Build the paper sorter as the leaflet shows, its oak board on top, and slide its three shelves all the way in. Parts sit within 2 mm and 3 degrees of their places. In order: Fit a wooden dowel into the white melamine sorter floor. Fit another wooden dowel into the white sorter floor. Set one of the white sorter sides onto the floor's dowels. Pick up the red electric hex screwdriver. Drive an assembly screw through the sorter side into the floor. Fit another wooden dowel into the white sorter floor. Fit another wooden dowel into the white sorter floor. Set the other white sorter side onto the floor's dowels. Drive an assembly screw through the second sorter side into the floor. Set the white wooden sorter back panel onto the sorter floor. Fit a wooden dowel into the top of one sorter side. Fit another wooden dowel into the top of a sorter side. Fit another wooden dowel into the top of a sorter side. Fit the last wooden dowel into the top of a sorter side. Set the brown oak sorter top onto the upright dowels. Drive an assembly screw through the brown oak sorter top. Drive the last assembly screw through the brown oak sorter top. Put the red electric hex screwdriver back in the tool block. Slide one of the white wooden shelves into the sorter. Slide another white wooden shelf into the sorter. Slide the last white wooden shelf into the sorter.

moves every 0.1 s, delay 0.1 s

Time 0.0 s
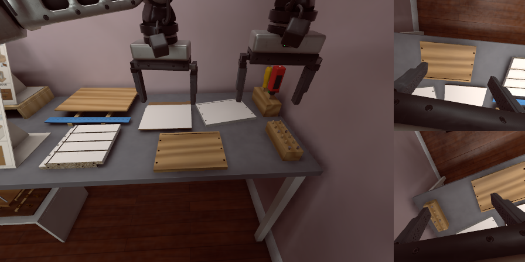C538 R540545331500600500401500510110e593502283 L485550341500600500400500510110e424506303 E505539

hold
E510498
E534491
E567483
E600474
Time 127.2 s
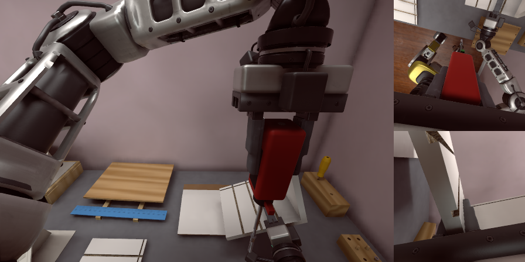C526 R557611342503501600457410502015e596567248 L526537294499599483600500497042e460500323 E531527

R501496499502500482500
R501496500502500482500
R501496500501500483500e501501498
R501497500501500483500e501503497
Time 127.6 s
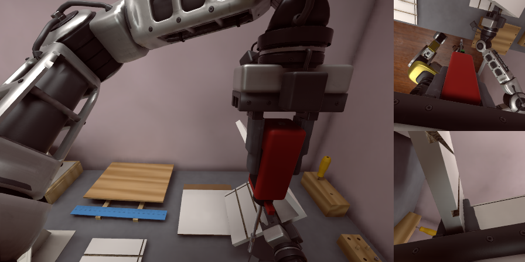C526 R557611342503500600434425502015e597566249 L526537294499599483600501497042e460500323 E531527

R501497499502500483500
R501498499502500483500e501502498
R501497500501501483500
R501497499501501484500
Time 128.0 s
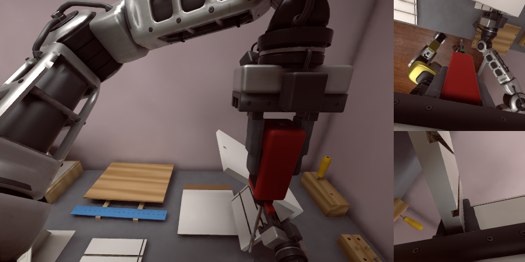C526 R558610342503500600415447502015e597566248 L526537294499599483600501497042e460500323 E531527

R500496500501500484500
R500497500501500483500e501503497
R500498500501500483500
R500498499502500484500
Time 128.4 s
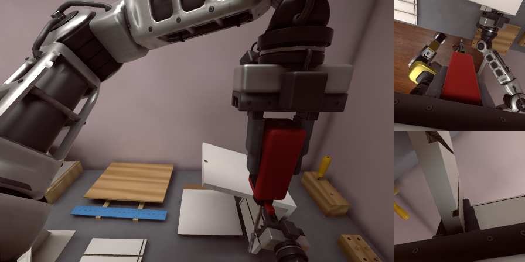C526 R558610342503501600404472503015e597565248 L526537294499599483600500497042e460500323 E531527

R499497499502500485500
R499499499501500488500e500503498
R500501500501500492500e501508494
R501505500502500496500
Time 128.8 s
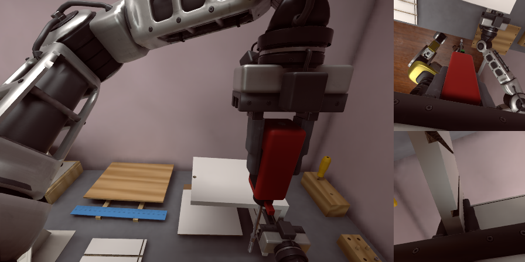C526 R558611342503501600400496503015e597565248 L526537294499599483600500497042e460500323 E531527

R500508499502500499500
R499510499
R499509499
R499506499
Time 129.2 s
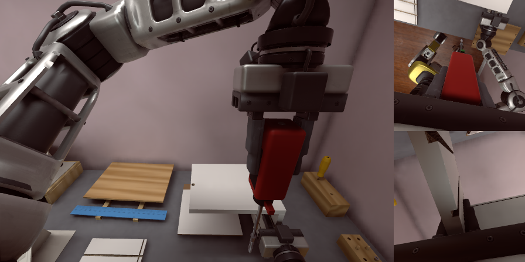C526 R558615342503500600400500503015e596569247 L526537294499599483600500497042e460500323 E531527

R499503499
R500501500
hold
hold
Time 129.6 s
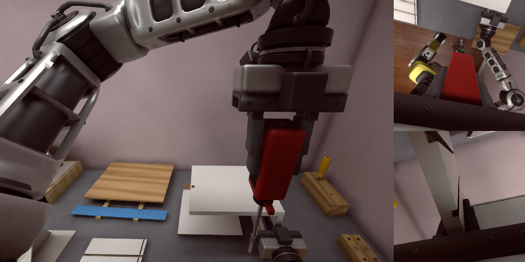C526 R558617343503500600400500503015e595570248 L526537294499599484600500497042e460500323 E531527

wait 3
R500501499
hold
hold
L502498502500498500500
L504498506500496500500
L508497512500493500500
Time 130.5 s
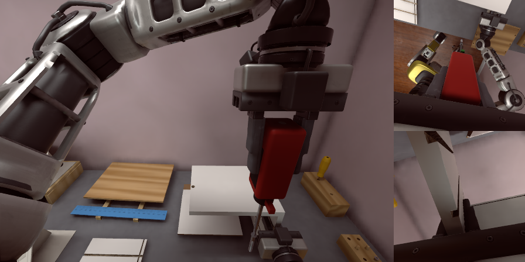C526 R558617342503500600400500503015e595570248 L527536295499599483600500499042e460500323 E531527

L512496519501489500500
L516496526501486500500
L518495530501484500500
L519496531501482500500
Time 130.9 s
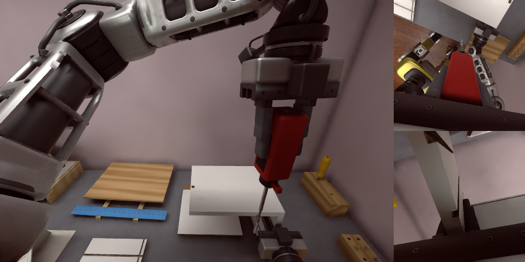C526 R558616342503499600400500503015e595571248 L533535304502599484599501517042e462500323 E531527

L520495531501482500500
L520496531501482500500
L520497532501482500500
L520497532500482500500
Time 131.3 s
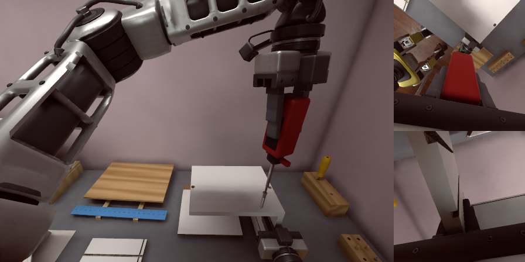C526 R558616342503499600400500503015e595571248 L541534317505599486591501542042e468499321 E531527

L520497532500482499500
L520498531501483499500
L520499531500483499500
L520501531500482499500
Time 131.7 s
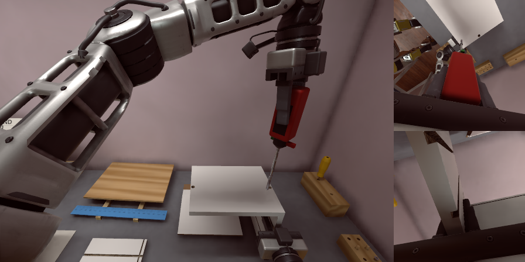C526 R558616342503499600400500503015e595571248 L550533330509599488576500564042e477500319 E531527

L519503531500482499500
L516506526500485500500
L513507520500488500500
L508508512500491499500
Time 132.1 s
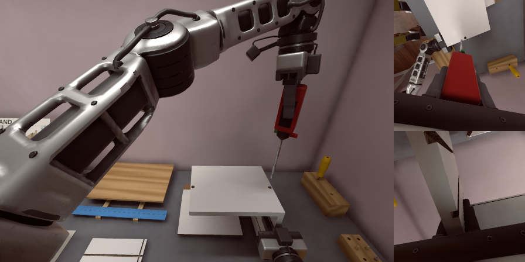C526 R558616342503499600400500503015e595571248 L557535342512599490559501581042e489503315 E531527

L504506506500494499500
L501503502
hold
hold
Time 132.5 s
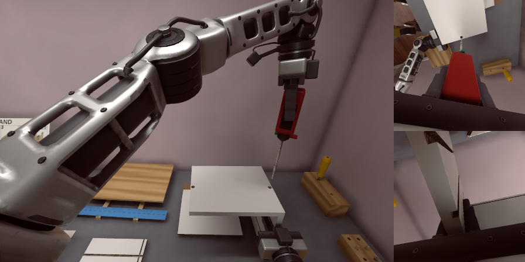C526 R558616342503499600400500503015e595571248 L559537345514599491552500585042e493506315 E531527

hold
L499503500
L499507500
L499512500
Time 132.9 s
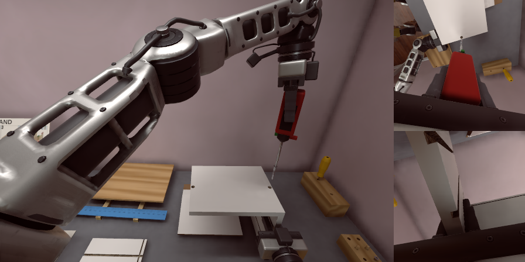C526 R558616342503499600400500503015e595571248 L559539345514599491553500585042e492506315 E531527

L499514500
L499513500
L499510501
L500509500
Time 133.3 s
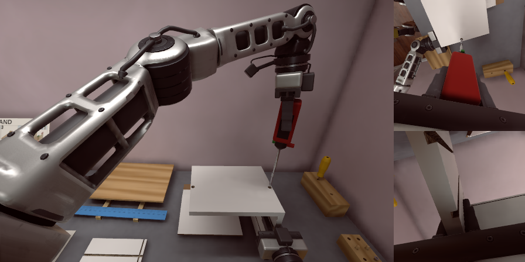C526 R558616342503499600400500503015e595571248 L559544345514599491553500585042e489507318 E531527

L500509500
L500508500
L500507500
L501506500
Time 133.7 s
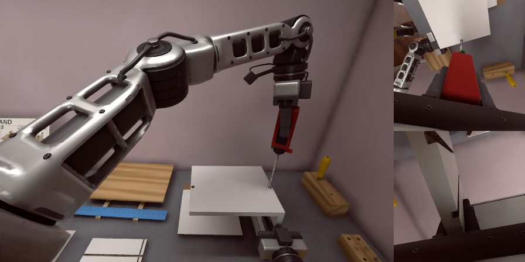C526 R558616342503499600400500503015e595571248 L559548345514599491553500585042e487509319 E531527

L501505500
L500502500
hold
hold
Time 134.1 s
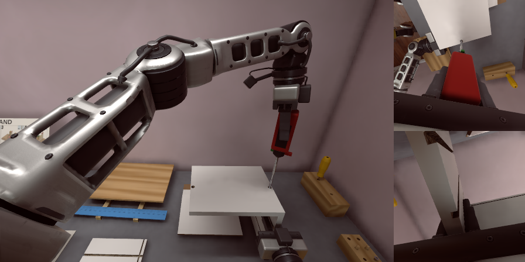C526 R558616342503498600400500503015e595571248 L559550345514599491553500585042e487510320 E531527

hold
hold
L500501500
L500504500
L500507501
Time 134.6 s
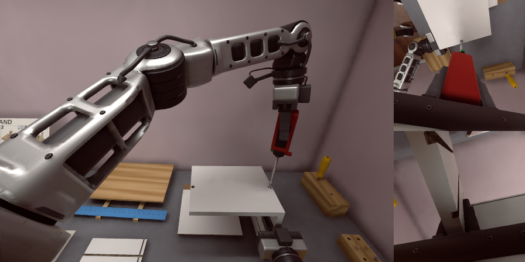C526 R558616342503498600400500503015e595571248 L559550344514599491553500585042e487510320 E531527

L500508501
L500509501
L500510501
L501511501
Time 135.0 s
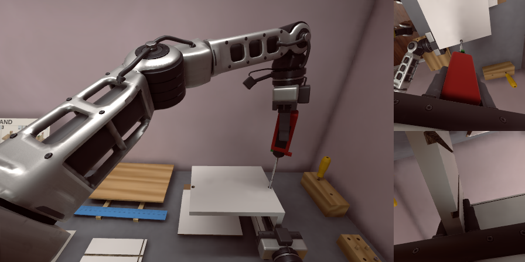C526 R558617343503498600400500503015e595571248 L559550345515599491552500585042e486510321 E531527

hold
hold
L500511501
hold
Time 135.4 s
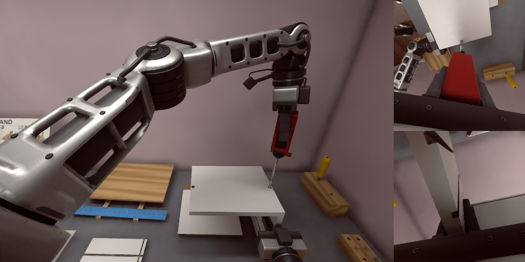C526 R558616343503498600400500503015e595571248 L559551345515599491552500586042e486510321 E531527

hold
L501510501
L501510501
L501510501
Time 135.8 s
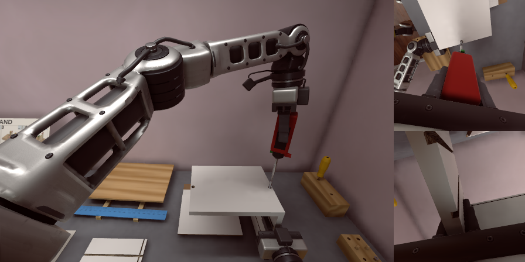C526 R558616343503498600400500503015e595571248 L559552345515598491551500586042e486510321 E531527

L501510501
L501510501
L501510501
L501510501
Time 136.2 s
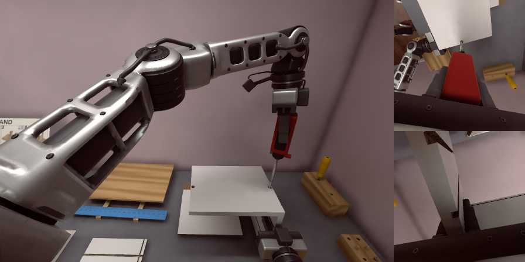C526 R558616343503498600400500503015e595571248 L559552345515598491551500586042e486511321 E531527

L501510500
L501510500
L501510501
hold
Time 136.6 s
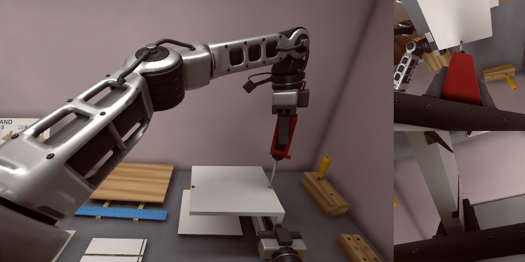C526 R558616343503498600400500503015e595571248 L559553345515599491551500586042e486511321 E531527

L501510501
hold
L500510500
hold
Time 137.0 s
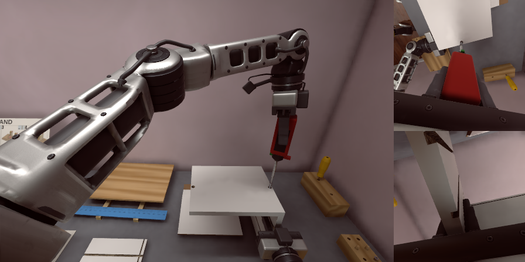C526 R558616343503498600400500503015e595571248 L559553345515599491551500586042e486511321 E531527

R500501500499500501500 L501510501
L501510501
L501510500
L500510500
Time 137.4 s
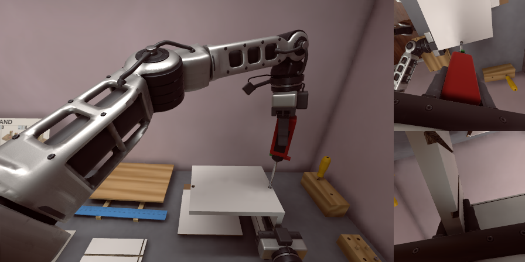C526 R558616343504498600400500504015e595571248 L559554345515599491550500586042e486511322 E531527

L501510501
L501510501
L501510500
L501510500
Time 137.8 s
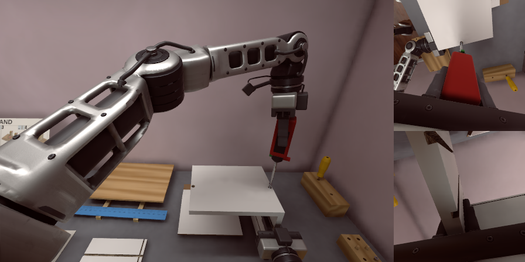C526 R558616343504498600400500504015e594571248 L559555345515599491550500586042e486512322 E531527

L500510501
L500510501
L501510500
L501510500
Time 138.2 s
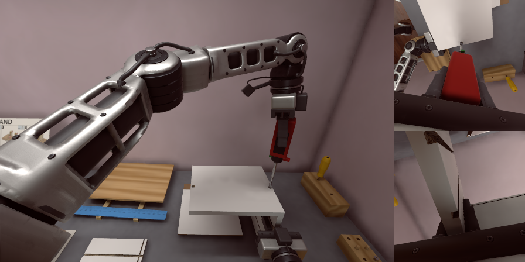C526 R558616342504498600400500504015e595571248 L559555345515598491550500587042e485512322 E531527

L501510500
hold
L500511501
hold
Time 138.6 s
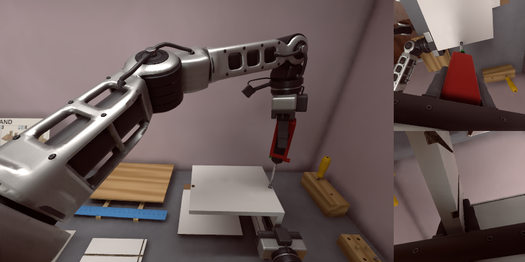C526 R558616342504498600400500504015e594571248 L559556345515599491550500587042e485512322 E531527

hold
L501511500
hold
hold
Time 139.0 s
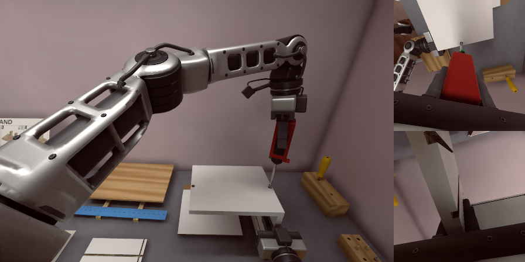C526 R558616342504498600400500504015e594571248 L559556345515598491550500587042e485512322 E531527

hold
hold
hold
hold
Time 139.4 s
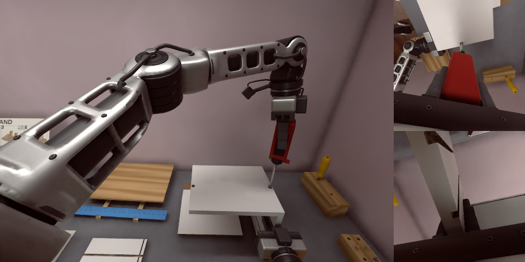C526 R558616342504498600400500504015e594571248 L559557345515599491549500587042e485512322 E531527

hold
L500508500
L500509500
L500510500
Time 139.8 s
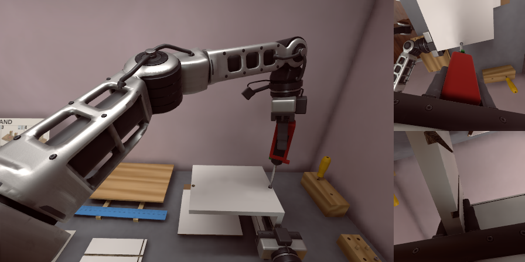C526 R558616342505498600400500505015e594571248 L559557345515598491549500587042e485512322 E531527

L500511501
hold
L500511500
L501511500
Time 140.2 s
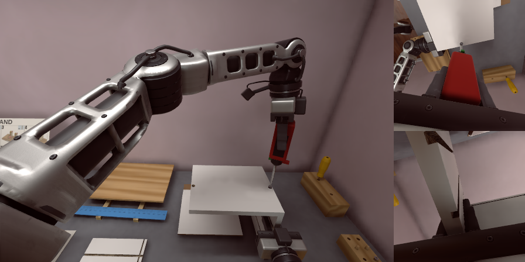C526 R558617343505498600400500505015e594571248 L559557345515598491549500587042e485513323 E531527

hold
hold
hold
hold
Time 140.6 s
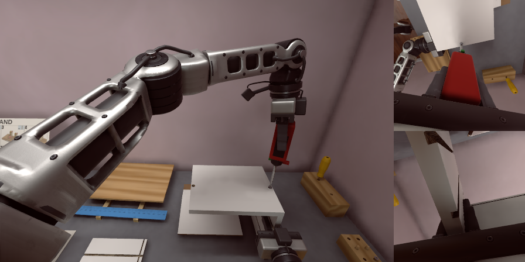C526 R558616343505498600400500505015e594571248 L559558345515598491549501587042e485513323 E531527

hold
L500509500
L500510500
hold
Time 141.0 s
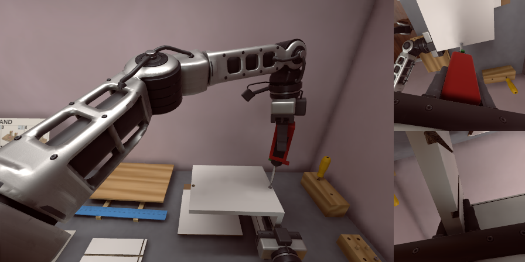C526 R558616342505498600400500505015e594571248 L559558345515598491549500587042e485513323 E531527

L500511500
hold
hold
hold
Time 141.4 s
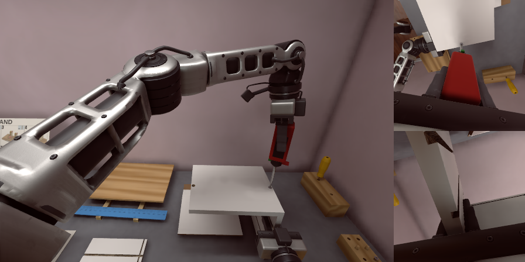C526 R558616343505498600400500505015e594571248 L559558345515598491549500587042e484513323 E531527

hold
L500510500
hold
L501508500
L500505500500505501500
